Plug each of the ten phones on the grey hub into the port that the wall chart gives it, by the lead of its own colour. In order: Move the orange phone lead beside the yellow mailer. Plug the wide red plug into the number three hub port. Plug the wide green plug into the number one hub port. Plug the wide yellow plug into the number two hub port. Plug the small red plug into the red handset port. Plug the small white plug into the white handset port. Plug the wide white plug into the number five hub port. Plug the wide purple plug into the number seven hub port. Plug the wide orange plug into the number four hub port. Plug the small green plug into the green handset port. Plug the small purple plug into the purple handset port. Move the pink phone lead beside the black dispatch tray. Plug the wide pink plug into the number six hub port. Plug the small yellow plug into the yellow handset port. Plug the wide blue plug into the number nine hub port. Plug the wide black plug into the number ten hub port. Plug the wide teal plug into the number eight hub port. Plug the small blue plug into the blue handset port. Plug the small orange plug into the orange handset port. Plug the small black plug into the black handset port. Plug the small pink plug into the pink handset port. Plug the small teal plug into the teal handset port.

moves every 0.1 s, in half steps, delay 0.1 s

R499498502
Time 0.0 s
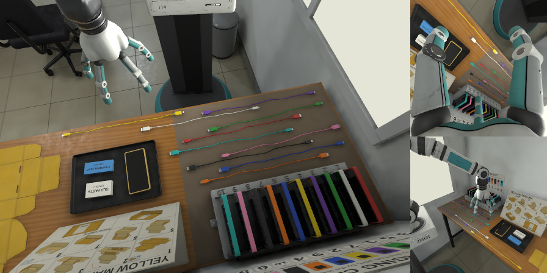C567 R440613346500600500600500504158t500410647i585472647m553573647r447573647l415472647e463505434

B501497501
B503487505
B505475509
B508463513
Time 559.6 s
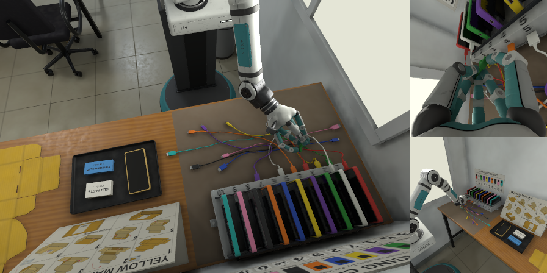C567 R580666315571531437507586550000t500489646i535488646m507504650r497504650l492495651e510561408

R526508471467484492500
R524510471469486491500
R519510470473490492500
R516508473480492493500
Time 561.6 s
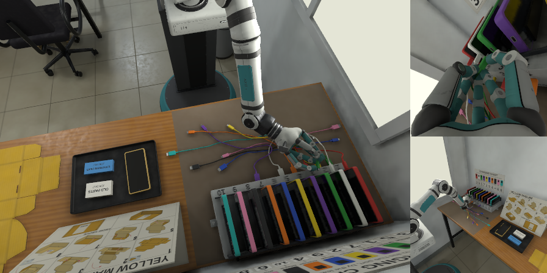C567 R591670302581506441509597523000t500489646i535488646m507504650r497504650l492495651e515584394

hold
hold
hold
R499496496501498496500
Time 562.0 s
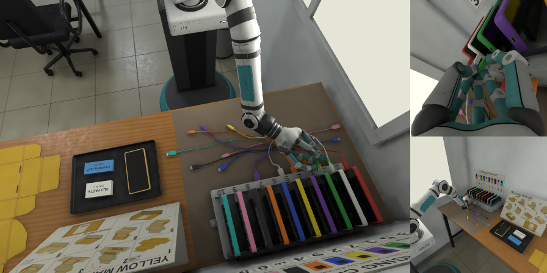C567 R591670302581506441509597523000t500489646i535488646m507504650r497504650l492495651e515584394

R498496492502496491500
R498498490504494491500
R500496490502494491500
R499496494
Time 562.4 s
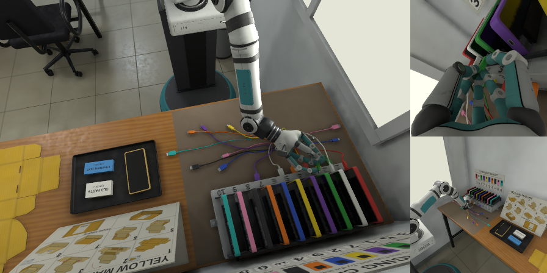C567 R591670300583503444513596525000t500489646i535488646m507504650r497504650l492495651e514586393

R499496496
R499496496
R499498494
R499498494
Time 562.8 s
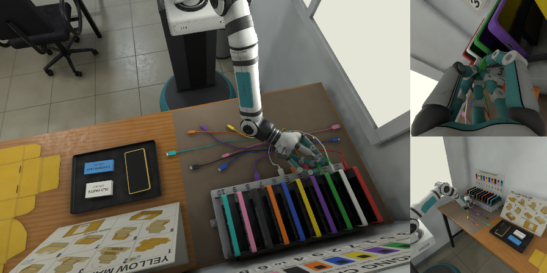C567 R591670299583502445514596525000t500489646i535488646m507504650r497504650l492495651e514588392

R499496496
hold
hold
hold
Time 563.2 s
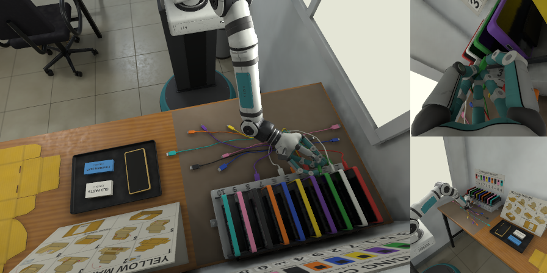C567 R591670298583502445514596525000t500489646i535488646m507504650r497504650l492495651e514589391

hold
hold
hold
hold
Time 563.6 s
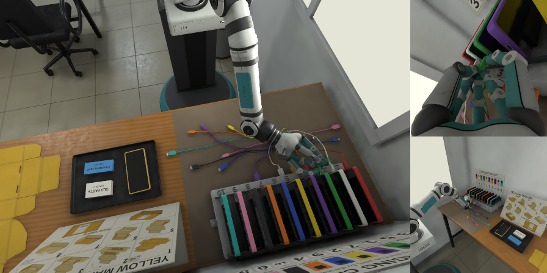C567 R591670298583502445514596525000t500489646i535488646m507504650r497504650l492495651e514589391

R498496500
R497498505
R497498505499500506500
R497500503497500513500
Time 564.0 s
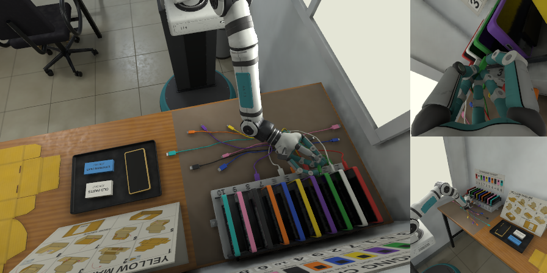C567 R591670299583503445513596525000t500489646i535488646m507504650r497504650l492495651e514588392

R496498501499500511500
R498498499
R499498496
R499498496
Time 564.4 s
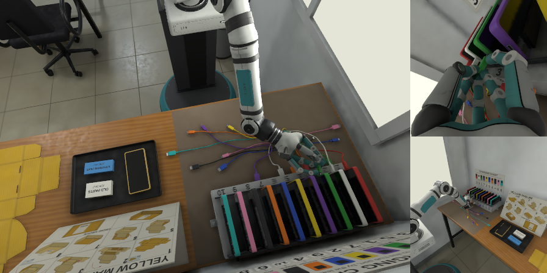C567 R591670298583507445508597524000t500489646i535487646m507504650r497504650l492495651e513587392

hold
R498496499
hold
hold
hold
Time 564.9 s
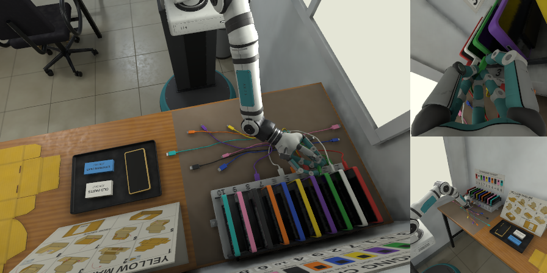C567 R591670298583507445508597524000t500489646i535487646m507504650r497504650l492495651e513587392

R499496496
R499496494
hold
hold
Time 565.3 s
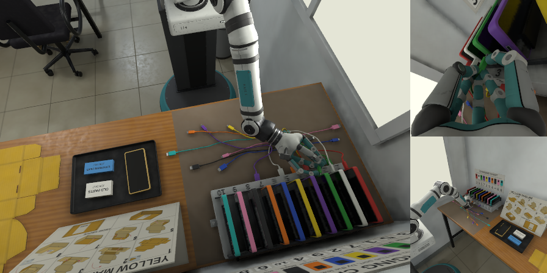C567 R591671298583507445508597524000t500489645i534487646m507504650r496504650l492495651e513587392

hold
R499496494499500504500
R497496495497500511500
R497494495497500513500
R497494495497500513500
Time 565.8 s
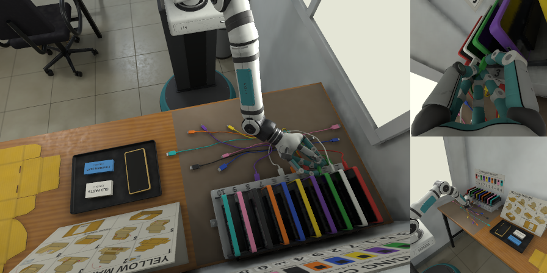C567 R591671298583511445502597523000t500489645i534488646m507504650r496504650l492495651e513586392

hold
hold
hold
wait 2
R497492495500508500500
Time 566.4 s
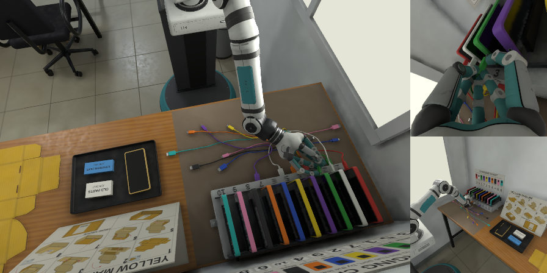C567 R591671298582514445498598522000t500489645i534488646m507504650r496504650l492495651e513584393

R495492497500514500500
R493492498500518498500
R491494498500518498500
R491492498500518500500l518509489
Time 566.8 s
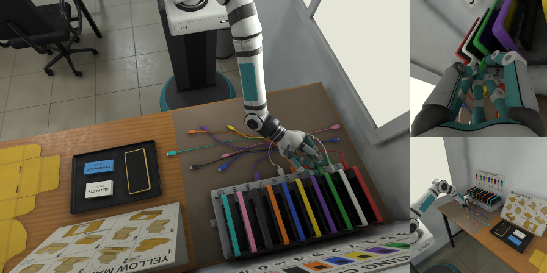C567 R591671298578514439499598522000t500490645i532489645m507504651r496504650l492494651e515582395

R493492498500518500500l519509489
R493494498500518500500
R493494498500518500500t500497502i506498504m494498498r502498499l506505497
R494492499500518498500i503499504m494499499r503497498l509506496
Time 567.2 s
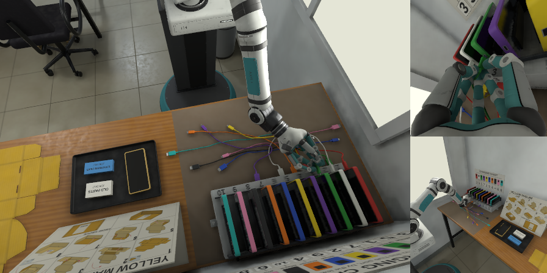C567 R589670298568515428502597522000t500490645i526491643m508503650r497503649l492494651e518580398

R496494501500516498500
R496496501500510500500i498501501
Ri496502500r504495497
Ri495502500
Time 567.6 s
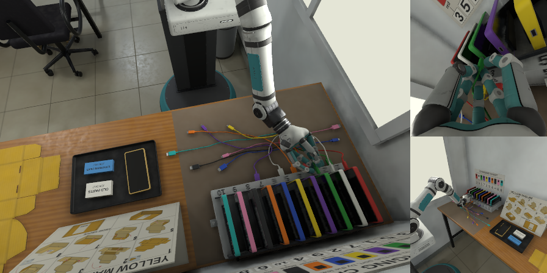C567 R589670297562514422505597522002t500488646i528491647m508504651r496505650l491495652e520579399

Ri495502500r502497499l506504497
Ri495502500
Ri495502500
Ri495502500
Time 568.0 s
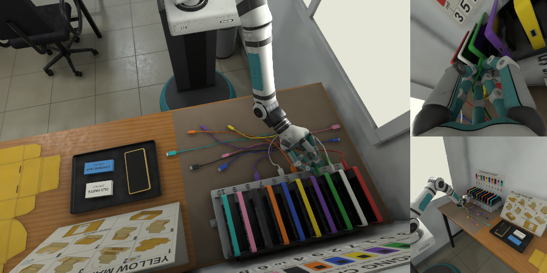C567 R589670298561515422505597522002t500488646i523493647m508503650r496505650l490495652e520579399

Rt500503499i496501498m491495496r505493496l512506495
Rt500506497i491503495m488490493r509488493l518508491
R494496501t500508496i490503494m486488491r510487491l520509490
R492494502
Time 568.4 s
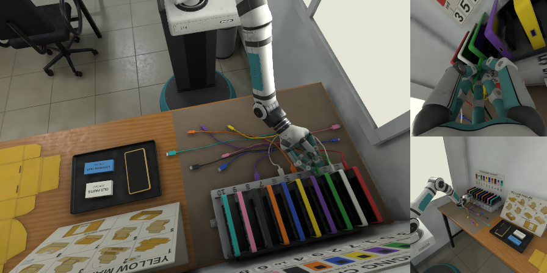C567 R589670298561515422505597522000t500489646i521494646m507501650r497504650l491495652e520579399

R492494502
Rm489496495
Rt500507496i493501497m488496494r507484491l519506490
R499496502t500508496i491501496m487494493r508482490l520506489
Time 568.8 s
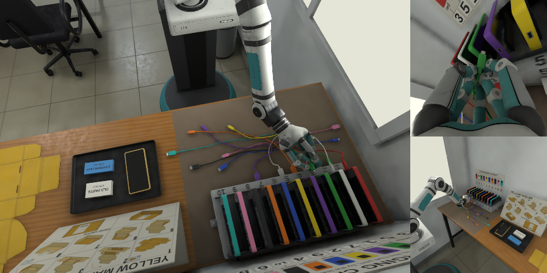C567 R588669298561515422505597522001t500489646i518496645m506496647r501507650l493498651e519578399

Rt500502501i500498502m494504500r499493498l507502497
Rt500503501i498499502
R498496500t500505500i497499501r499492497
Rt500506500i494501500
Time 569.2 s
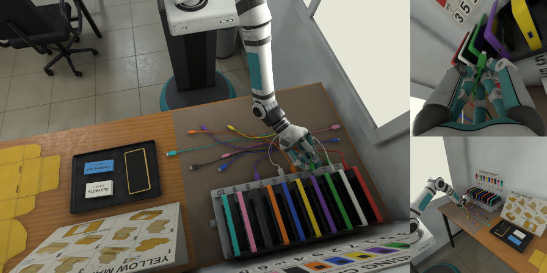C567 R588669298561515422505597522002t500490647i521495647m508499649r500509650l492499651e519578399

Rt500507499i493501499
R497498503t500508499i492502498
Rt500509499i491502498m494503500r498494499l505500498
Ri490502498
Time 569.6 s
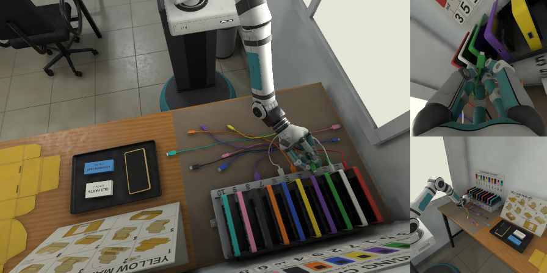C567 R588669298561515422505597522000t500493649i519495649m508500650r500509650l491500651e519578399

Rt500506498
Rt500504497i489502497
Ri488503497
Ri487504498
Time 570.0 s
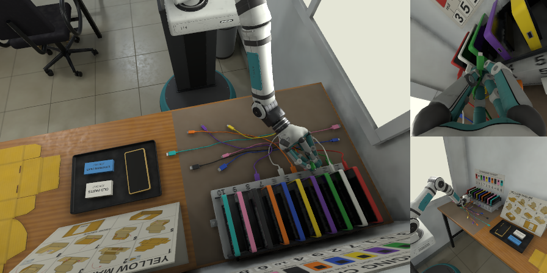C567 R588669298561515422505597522001t500495650i517495650m508504651r498511651l490501651e519578399

Ri486504498
Ri485505496
Rt500506497i485505494m492496497r502490496l510499496
Rt500511495i480506489m488491493r506484493l516501493
